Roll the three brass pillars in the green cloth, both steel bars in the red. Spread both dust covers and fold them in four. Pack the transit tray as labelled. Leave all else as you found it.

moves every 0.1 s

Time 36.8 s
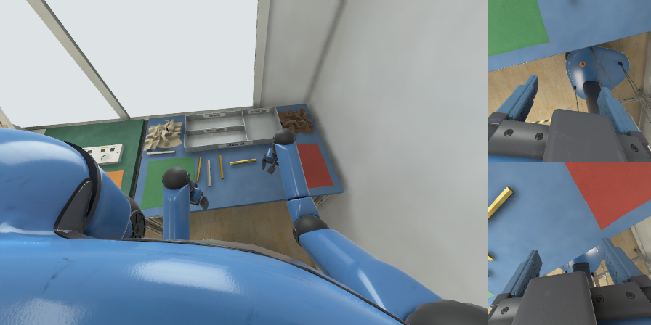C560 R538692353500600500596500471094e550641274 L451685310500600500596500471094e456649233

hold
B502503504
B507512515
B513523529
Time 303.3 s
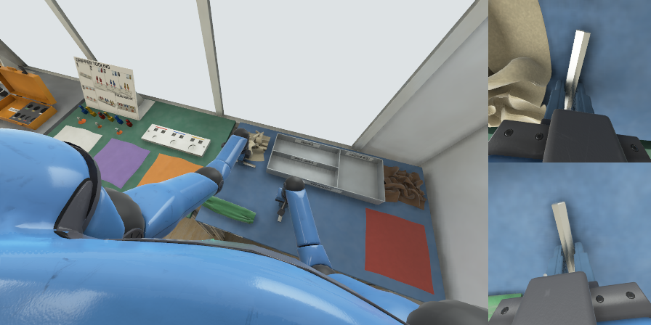C560 R550723321500600500595500469017e556653242 L499723381500600500464500407017e473635311

R500484499 L499481496
R500481498500498500500 L500479493
R501482496500495500500 L501480489
R503486494500491500500 L503484484
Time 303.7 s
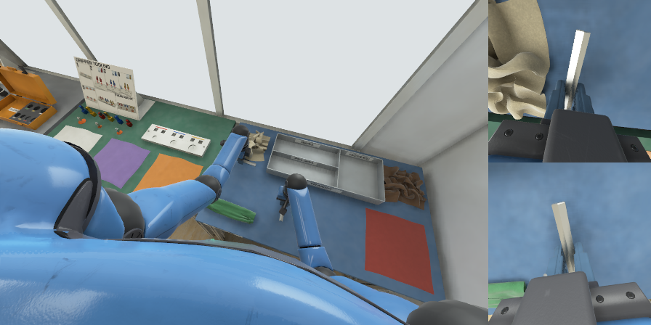C560 R550716320500600501596500472017e557653240 L499715378500600500464500407017e471640305

R504491492500488500500 L504489480500499500500
R505495491500486500500 L505493477
R506497490500484500500 L506495475500499500500
R506498489500483499500 L507496474
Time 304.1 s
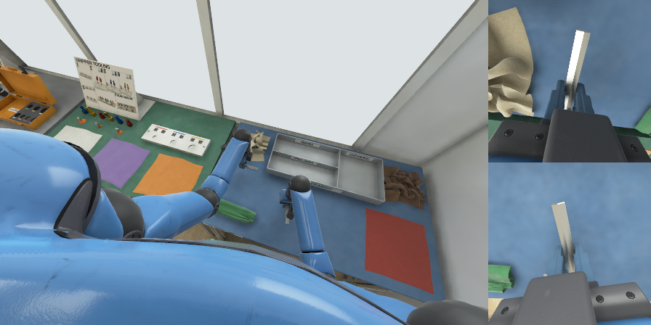C560 R552713316500600501600500493017e557653236 L501712369500600500466500406017e469645295

R505498489500483499500 L507497474500499500500
R505498490500484500500 L507497474
R506498490500484500500 L506496474499499500500
R506497490500483500500 L506496474
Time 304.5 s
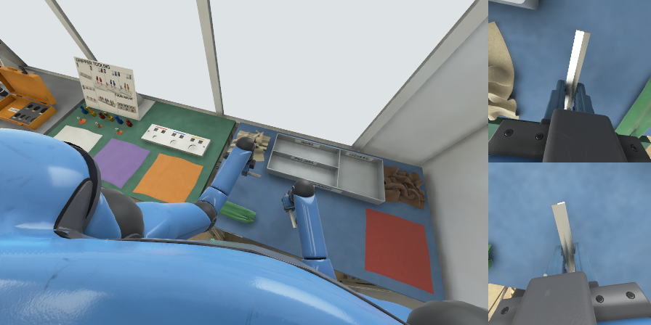C560 R555713312500600501598500519017e557653232 L504710357500600500467500406017e467649286

R505498489499484500500 L506496474500499500500
R505498491500486500500 L506497477
R504498492500488499500 L504497481
R503498494500491499500 L503498486
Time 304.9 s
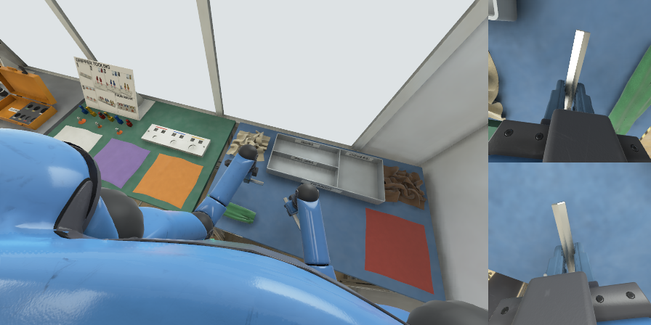C560 R557712308500600500592500540017e557653228 L506709347500600500468500405017e465651279

R501498497500495500500 L502498492500499499500
R501499499500498500500 L501499496
hold
hold
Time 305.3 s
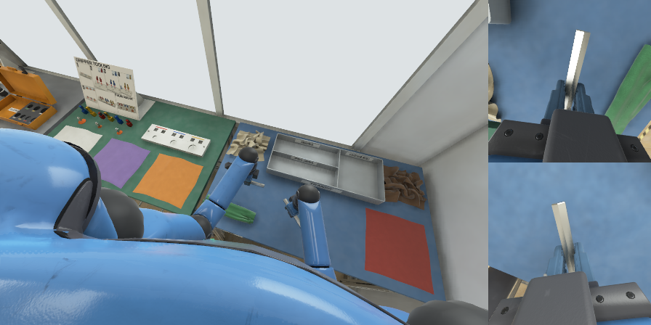C560 R558712307500600501590499545017e557653227 L507709345501600500469500405017e464651277

hold
hold
R499499499 B500496500
B500490500
R501499499 B500483500
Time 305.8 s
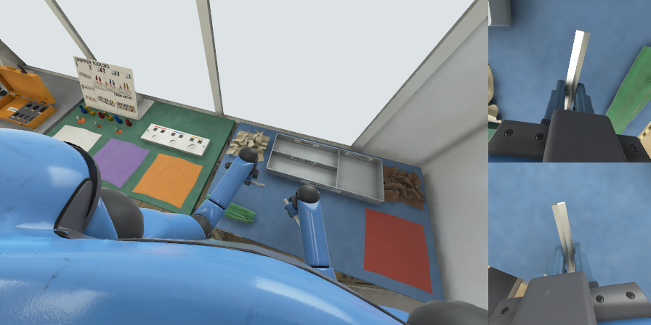C560 R558712307501600500590499544017e559653227 L507709345501600500469500405017e466651276

L502498499500500501500 B500476500
L503498499 B499469499
B499463499
B500459500
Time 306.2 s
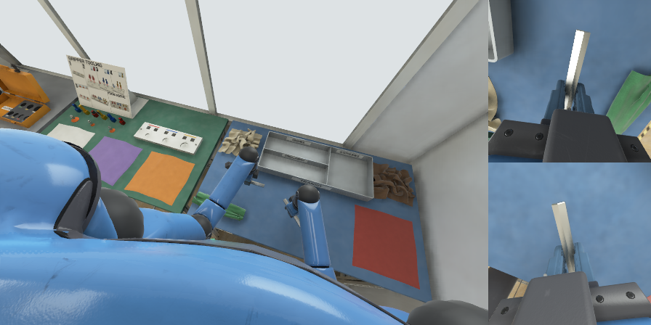C560 R558712307501600501590499544017e558653227 L507709345500600500469500405017e465651277

B500454500
B499450499
B499446499
B500444500
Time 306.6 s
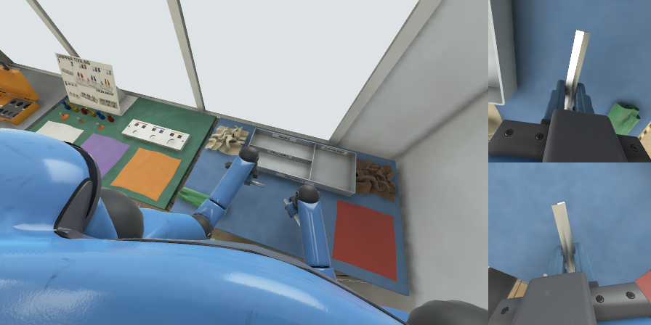C560 R558712307501600500590499544017e558653227 L507709345500600500469500405017e465651277

B500442500
B499441499
B499441499
B499442500
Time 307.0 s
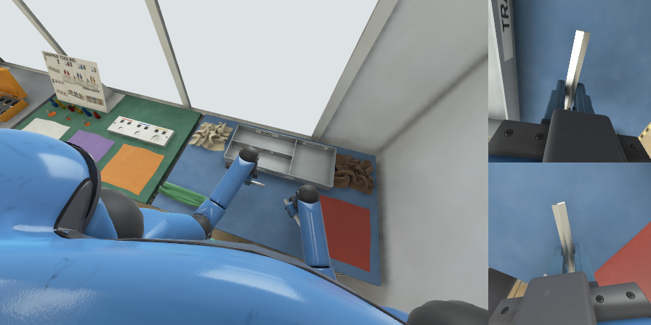C560 R557712307500600501590499544017e557653227 L507709345500600500469500405017e464651277

B500444500
B500446499
B499450499
B499454500
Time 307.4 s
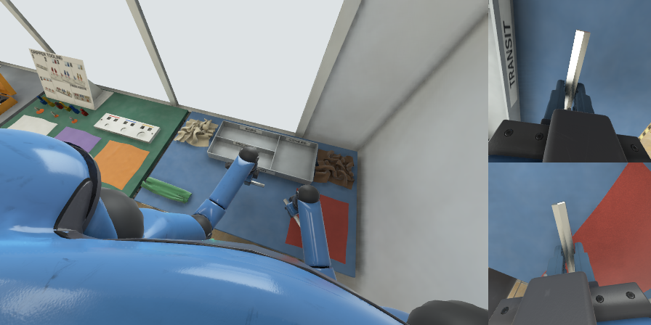C560 R557712307500600501590499544017e557653227 L507709345500600500469500405017e464651277

B500458500
B500463500
B499470500
B499477499
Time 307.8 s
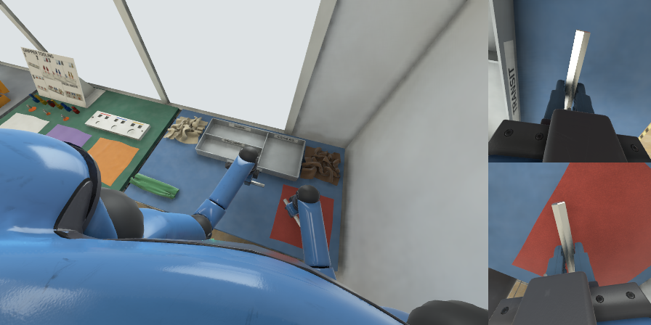C559 R557712307500600501590500544017e556653227 L506709345500600500469500405017e464651277

B500483499
B500490500
hold
hold
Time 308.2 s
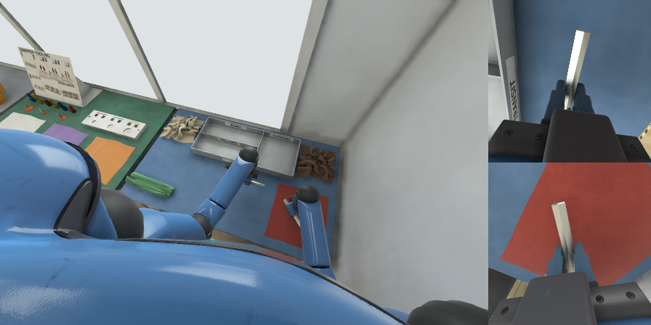C559 R557712307500600501590500544017e557653227 L506709345500600500469500405017e464651277

R499499498500497500500 L499499499
R500500495500494500500 L502499496
R502502491500490500500 L505500493
R503504488500486500500 L507500491
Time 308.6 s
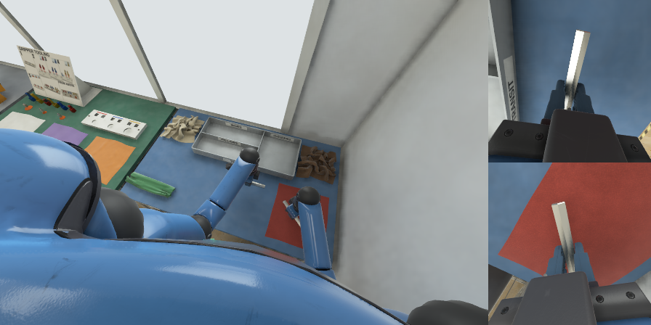C560 R558713305500600500585499552017e558653225 L508709344500600500469500405017e465651276

R504504487500484500500 L508500490
R503504487500483500500 L507500489
R502504486500483500500 L506501489
R502504486500483499500 L507501490
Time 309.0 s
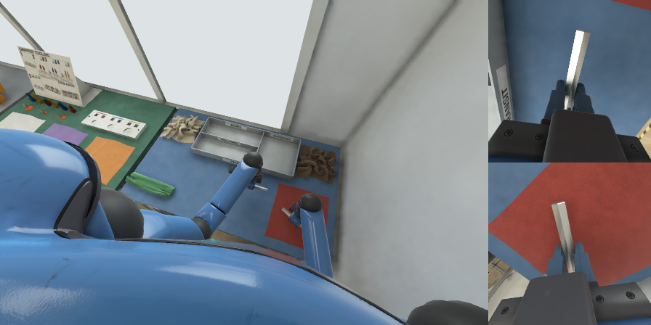C560 R559715300500600501569500572017e557653219 L511710339500600500469500405017e464652274

R502504486500483499500 L508500490
R503504486499483500500 L508500489
R504504486499483500500 L507500489
R503505487500483500500 L507500490
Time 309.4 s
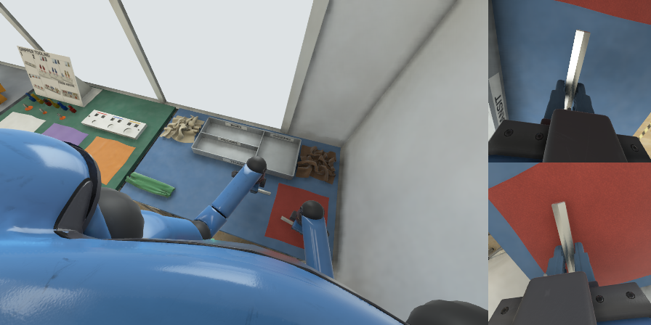C560 R561717294500600500548500588017e557652214 L514710335500600500469500405017e464652272

R502505489500486500500 L506501491
R501505491500489500500 L505501491
R501506494500493500500 L504500492
R500506497 L504500494
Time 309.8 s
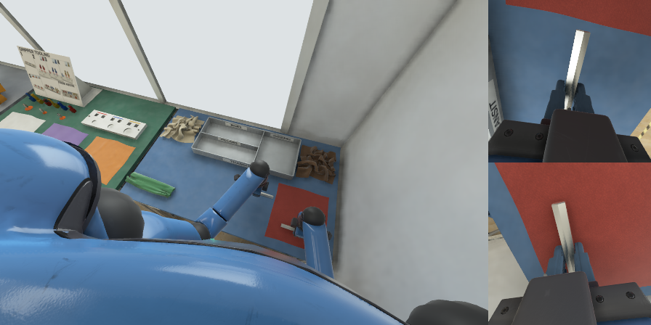C560 R561720290500600500532500595017e556652211 L517711331500600500469500405017e464652271

R500506499 L503500494
R500506500 L503500495
R500504500 L502499496
R500502500500500500510
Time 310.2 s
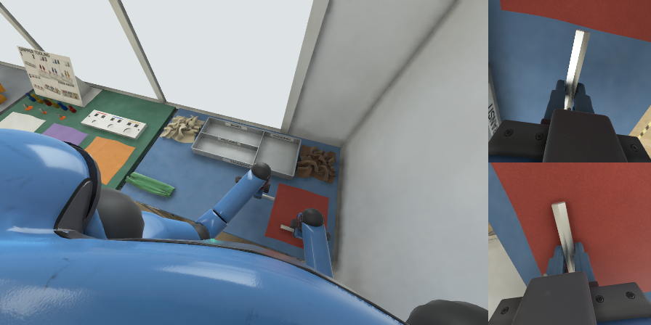C560 R561723289500600500531500595017e556652211 L518711329500600500468500405017e464652270

R500500500500500500505 L500499499
hold
R500499500
R500500500500500500505
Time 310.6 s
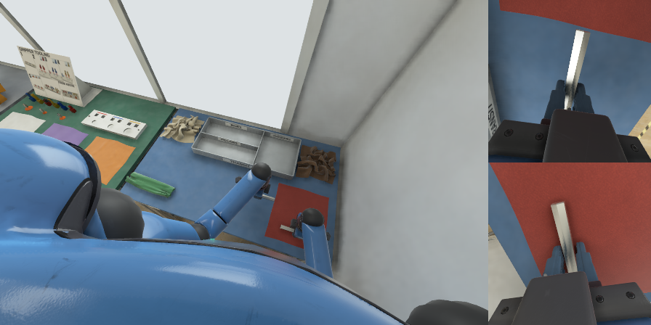C560 R561724290500600500531500595022e556652211 L518712329500600500469500405017e464652270

hold
hold
hold
hold
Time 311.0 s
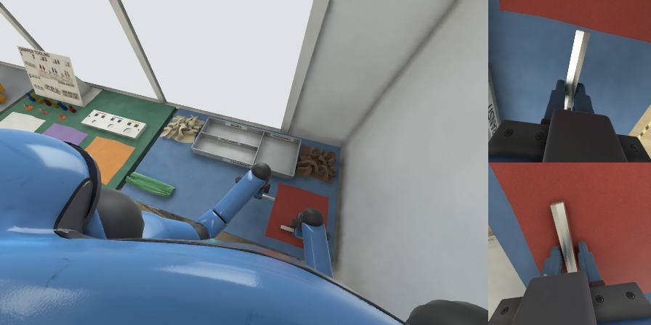C560 R561724290500600500531500595027e556652211 L518712329500600500469500405017e464652270

hold
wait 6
R500496499 L501499498
R500492499 L502499496
R500488499 L505500494
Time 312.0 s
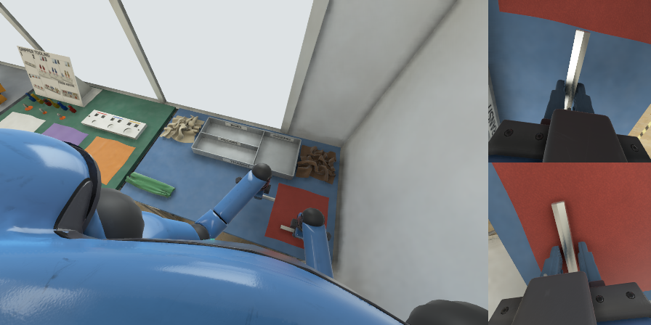C560 R561722289500600500531500595027e556652210 L519712328500600500469500405017e464652270

R501485498500502500500 L508501492
R504485496500506500500 L513501489
R507487493500509500504 L516500487
R509491490500513500500 L520500485
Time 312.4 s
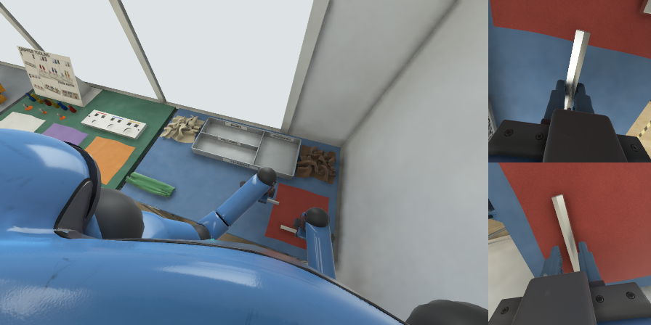C560 R563716288500600500539500592027e555651208 L524712324500600500469500405017e465652270

R511494488500516500500 L522501485
R512496487500517500500 L523501485
R512497486500517500500 L523501484
R512496487500517499500 L524500485
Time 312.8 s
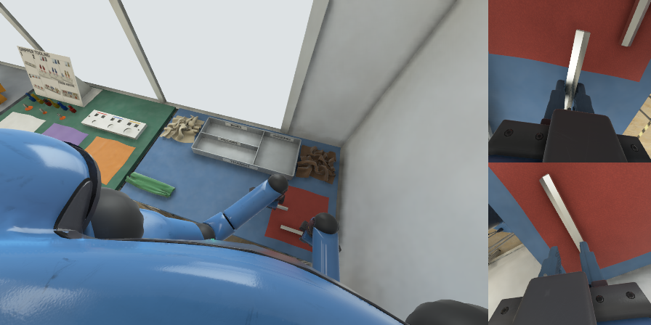C560 R568714282500600501561500579031e552650204 L534713317500600500469500405017e469652271

R513496487499517499500 L523500485
R513496487499517500500 L523500485
R512497486500518500500 L524500485
R512497486500518500500 L524500485
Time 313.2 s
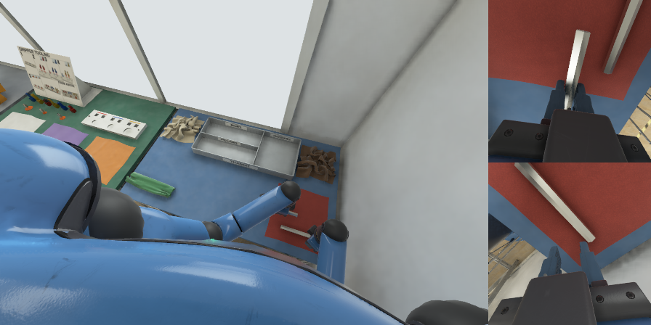C560 R574712276500600500580500560031e548649201 L544714310500600500469500405017e475650271

R512497487500517500500 L523500485
R511497488500517500500 L521501486
R508497490500518499500 L518501488
R505498493500518499500 L515501490
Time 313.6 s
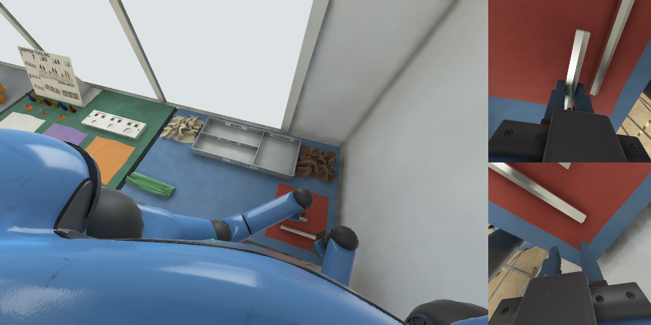C560 R578711271500600500593500537031e543648200 L554715305500600500469500405017e481649272

R503499494500517500500 L511502491
R501500495500517500500 L509502493
R500500496500517500500 L508502494
R499500497500517500500 L508502495
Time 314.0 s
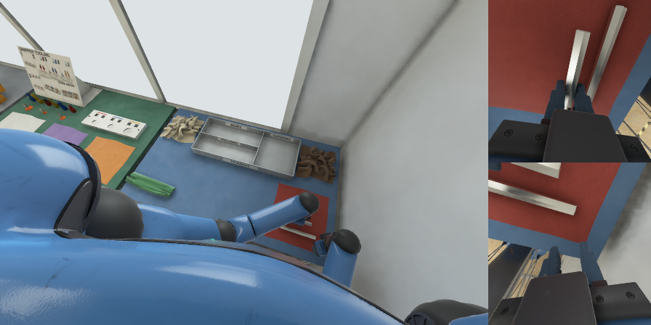C560 R579711269500600500599500511031e541647199 L558716301500600500469500405017e484648272

R499499497500518500500 L508502494
R500499497500517500500 L508501494
R500500497500517500500 L508502494
R499500497500516500500 L507502495
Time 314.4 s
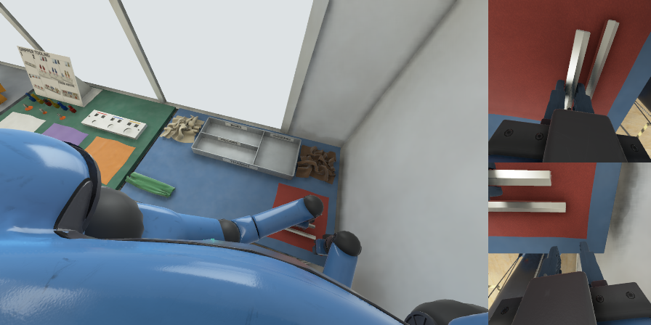C560 R579711268500600500599500484031e540646198 L562717299500600500469500405017e487646272

R499500497500513500500 L506501496
R500500498500509500500 L504500497
R500500499500506500500 L503500498
hold
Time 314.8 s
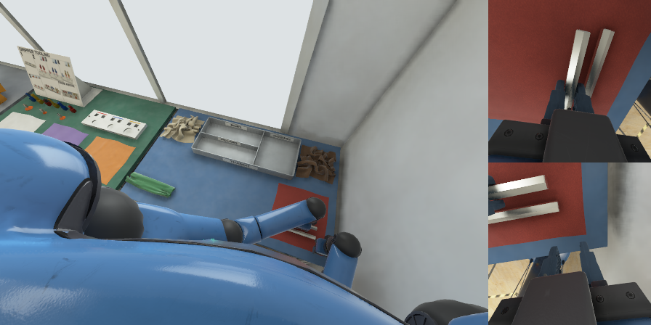C560 R579711267500600500595500469031e540646198 L564718297500600500468500405017e489646272

hold
hold
L499501500
L500503499
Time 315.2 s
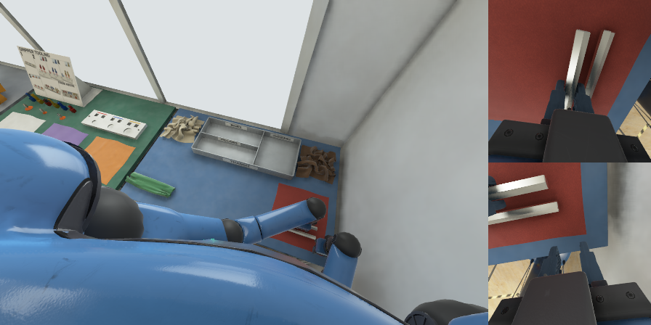C560 R579711267500600500595500469031e540646198 L564719297500600500469500405017e489646272

L500506499
L500508499
L501509499499499500500
L501508499
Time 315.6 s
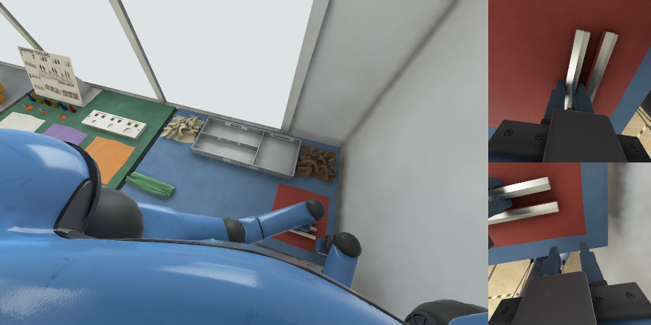C560 R579711267500600500595500469031e540646198 L564723297500600499469499405017e490645272

L501504499
L500502500500500500510
L500500500500500500509
L500499501
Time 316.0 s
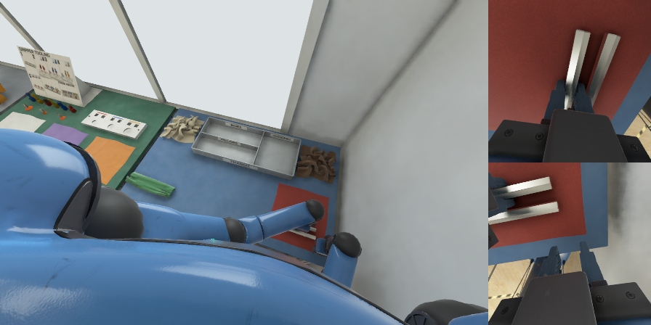C560 R579711267500600500595500469031e540646198 L564724297500600499469499405022e491645273

hold
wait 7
L500500500
hold
hold
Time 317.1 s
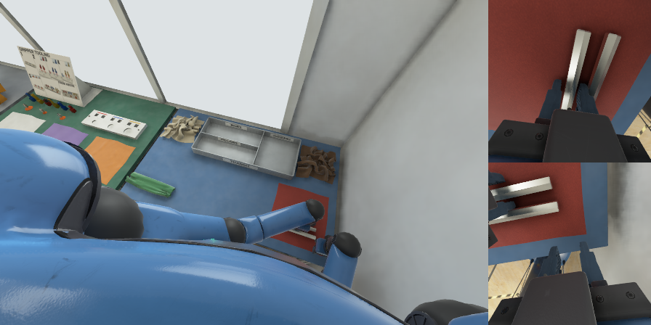C560 R579711267500600500595500469031e540646198 L564724297500600499469499405026e491645273

L500497500
L500493500
L499489499500499500500
L498485499500498500500
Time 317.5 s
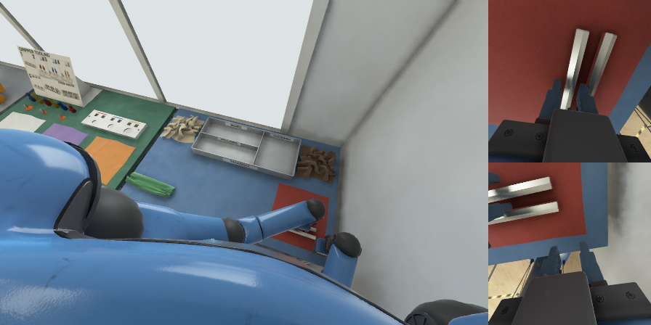C560 R579711267500600500595500469031e540646198 L564720297500600499470499404026e490645272

R500500499 L496485498500495500500
L493488497500491500500
R500501499 L490494496500487500500
R500502500 L489497495500485500500
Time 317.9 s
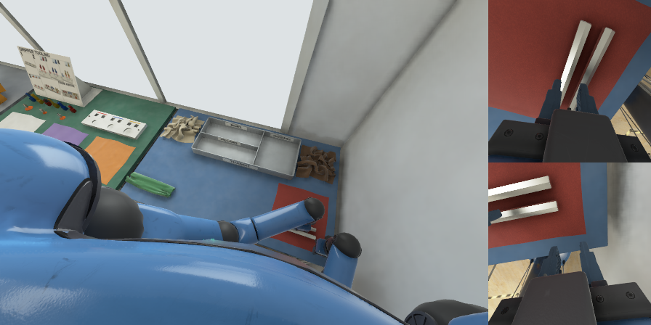C559 R579711267500600500595500469031e539646198 L561716296500600500486500401026e486647271

R501502500 L487499495500483500500
R501501500 L487500495500482500500
R501501499 L487501494500483500500
R501502499 L487500494500483500500
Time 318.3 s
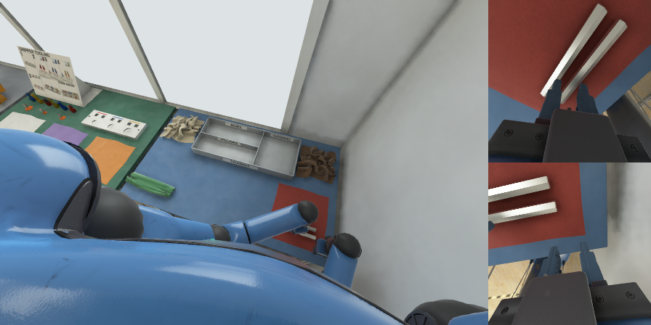C560 R580712267500600500595500469031e539646198 L555716293501600500512500401026e480649269

R500502499 L487500494500482501500
R500502500 L487500494500483501506
R501502499 L487500495500483500500
R501502499 L487500495499483500500
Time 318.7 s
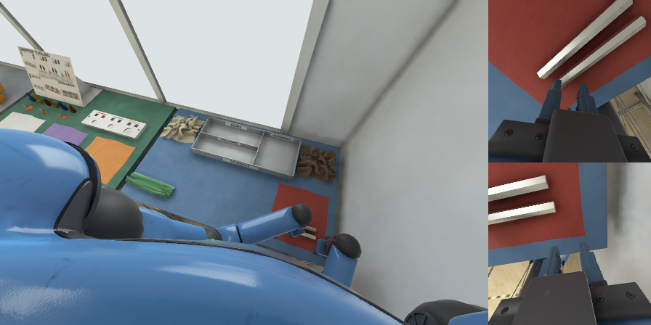C559 R580713266500600500595500469031e539646198 L549716291500600500538500408032e474651267

L487500494499483500500
R501502500 L487500494500482500500
R501502500 L487500494500482500500
R501502499 L487500495500483500500
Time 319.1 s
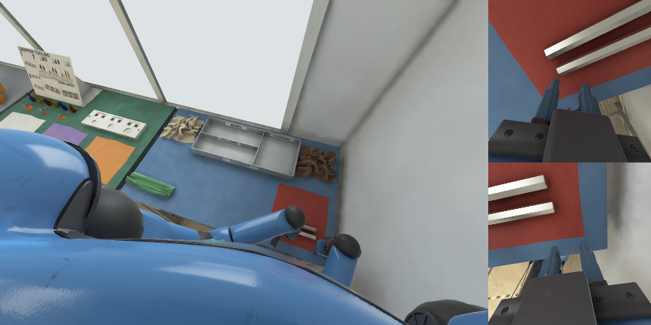C560 R580714266500600500595500469031e539646198 L544716288500600500562500421032e468652265

L487500494500483500500
R501501500 L487499494500483500500
R501502500 L487500495500483500500
R501502499 L487500495500482500500
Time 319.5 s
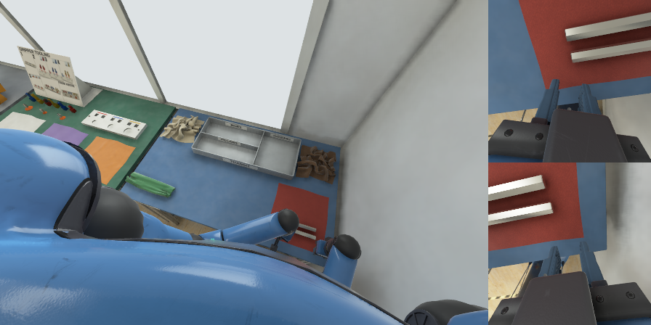C559 R581715266500600500595500469031e539646199 L538716286501600500580500440032e462653263

R500502499 L487500494499482500500
R500502499 L487500494499483501500
L488500495500485501500
R501501500 L490500496500487500500
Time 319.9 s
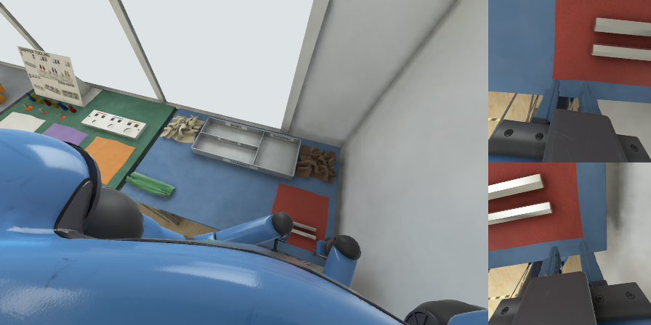C560 R581716266500600500595500469031e538646199 L532716283500600500593500462032e456653261

R501501500 L493500497500491500500
L496500499500495500500
R500500500 L498500500500498500500
L500500500500499500500
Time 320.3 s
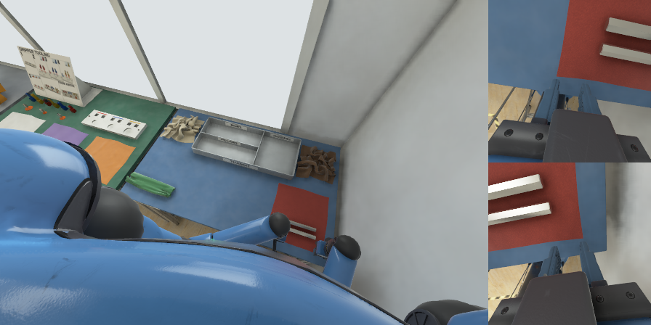C560 R581716266500600500595500469031e538646199 L531716283500600500595500469032e454653260

hold
hold
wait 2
R500502500 L500502500
R501505500 L500504500
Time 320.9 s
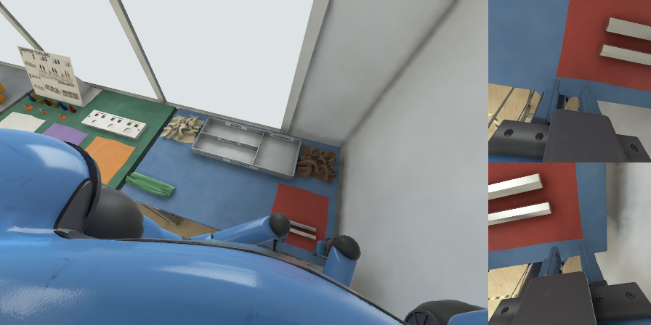C559 R581717266500600500595500469031e538646199 L531717283500600500595500469032e454653260

R501508500 L499508500
R501511500 L499512500
R501513501 L499513500
R501513501 L500512500
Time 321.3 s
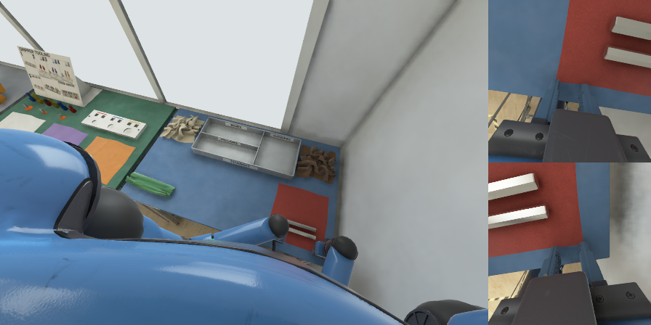C559 R581722266500600500595500469031e539647200 L531722283500600500595500469032e455653260

R501509501 L500510500
R500506500 L500506500
L500502500
hold
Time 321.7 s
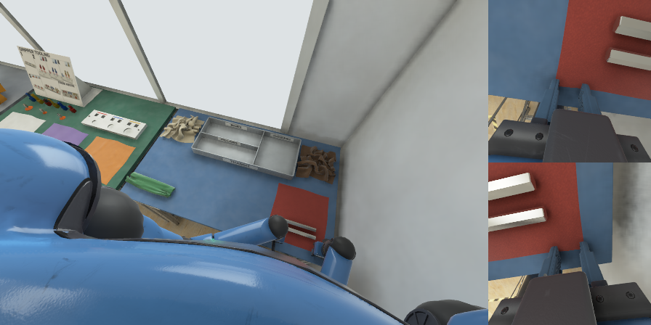C560 R581724266500600500595500469031e539647201 L531724283500600500595500469032e455653260

hold
R500500500
R500501500 L500501500
R500502500 L500502500
R500503500 L500502500
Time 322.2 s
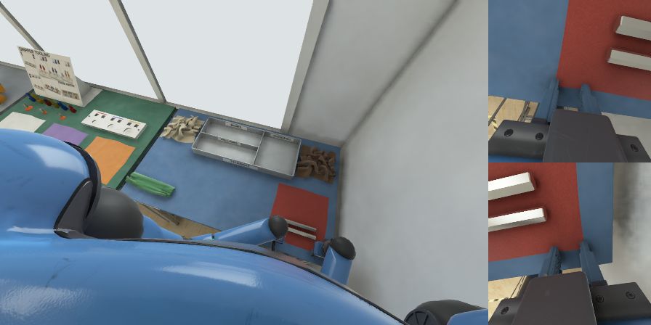C559 R582725266500600500595500469031e539647201 L531725283500600500595500469032e455654260

R500503500 L500502500500500500497
L500502500500500500496
R501503500499500500500 L500502500500500500509
R500502500
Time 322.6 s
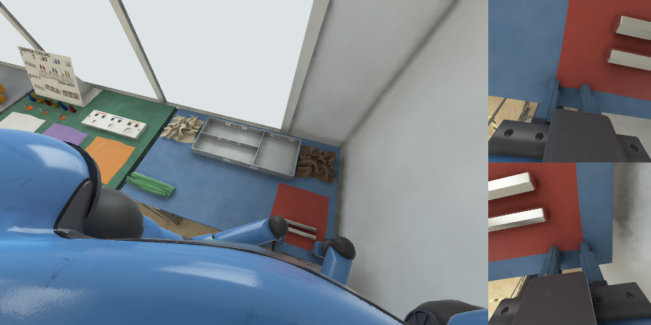C559 R582725266500600500595500469032e540647201 L531725283500600500595500469030e455654261

R500502500499500500496 L500502500499500500505
R499502501 L501502499
R498502501500500500492 L501502499500500500492
R498502500 L502502499
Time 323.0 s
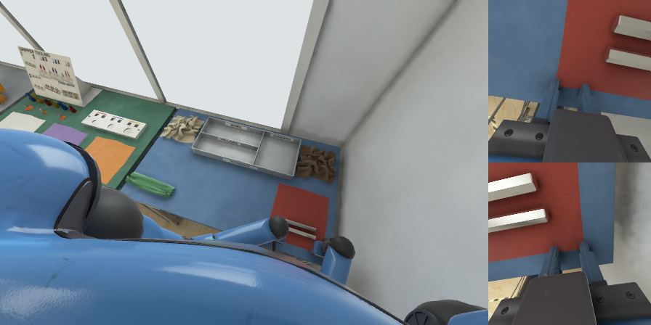C559 R581725267500600500595500469025e540647201 L531725283500600500595500469030e455654261

R498502500500500500490 L502502499499500500490
R498503500500500500496 L502502499499500500496
R498503500499500500494 L502502499500500500494
R497502500 L502502499
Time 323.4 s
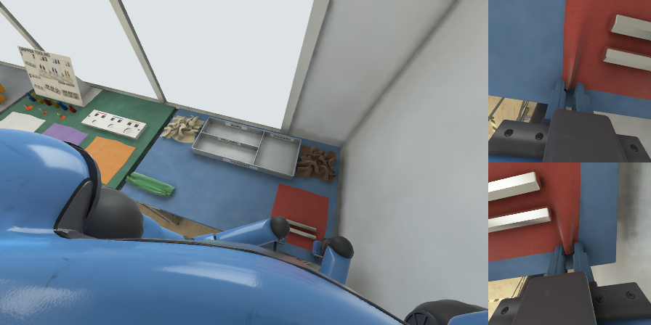C559 R580725267500600500595500469015e540647200 L532725283500600500595500469016e456653261

R497502500500500500496 L502501499500500500496
R498503500 L503501499
R497503501499500500494 L503502499499501500494
R495502501499500500494 L505502498499501500494
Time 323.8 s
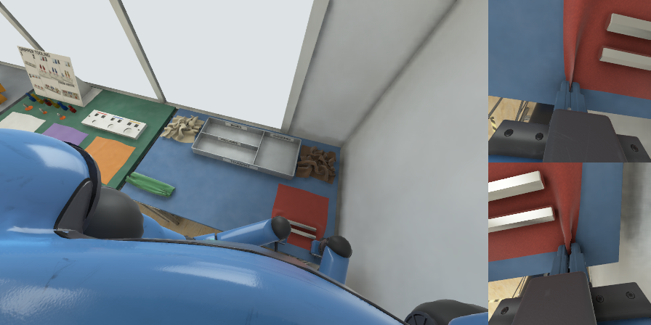C559 R579725267501600500595499469007e541647200 L534725282500600500595500469003e457653261

R496502501
L502502499500500500495
R499503500
hold
